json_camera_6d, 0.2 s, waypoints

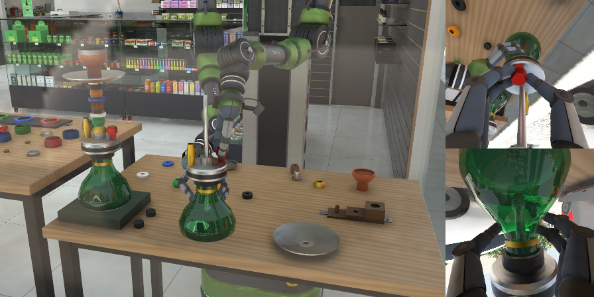R -43 117 1175, 21 71 -67, 97 -8 22, 60, tips 0 -37 145, 12 45 146, -12 35 146. L -3 1 1141, -18 94 30, 5 32 -95, 16, tips 0 17 145, 12 -17 146, -12 -16 146. Base. Camera 1277, 0 -95 -31
{"right": {"position": [-0.043, 0.117, 1.175], "rotation": [-0.102, 0.703, 0.704, 0.972, -0.080, 0.221], "gripper": 0.060, "thumb": [0.000, -0.037, 0.145], "index": [0.012, 0.045, 0.146], "middle": [-0.012, 0.035, 0.146]}, "left": {"position": [-0.003, 0.001, 1.141], "rotation": [0.983, 0.153, 0.107, 0.054, 0.315, -0.947], "gripper": 0.016, "thumb": [0.000, 0.017, 0.145], "index": [0.012, -0.017, 0.146], "middle": [-0.012, -0.016, 0.146]}, "base": [0.000, 0.000, 0.000]}

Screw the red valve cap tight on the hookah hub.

{"right": {"position": [-0.043, 0.118, 1.176], "rotation": [-0.101, 0.701, 0.705, 0.973, -0.078, 0.217], "gripper": 0.046, "thumb": [0.000, -0.005, 0.135], "index": [0.012, 0.020, 0.142], "middle": [-0.012, 0.009, 0.138]}, "left": {"position": [-0.003, 0.001, 1.141], "rotation": [0.913, 0.289, -0.288, -0.370, 0.287, -0.884], "gripper": 0.002, "thumb": [0.000, -0.007, 0.134], "index": [0.012, 0.001, 0.139], "middle": [-0.012, 0.002, 0.140]}, "base": [0.000, 0.000, 0.000]}
